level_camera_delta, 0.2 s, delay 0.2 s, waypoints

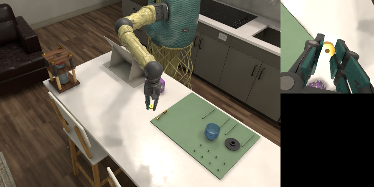R 68 923 922, 0 100 1, -97 0 23, 23. Base. Camera 1250, 0 67 74, 100 -1 0

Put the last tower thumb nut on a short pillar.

R497500501500500500477 B500500397
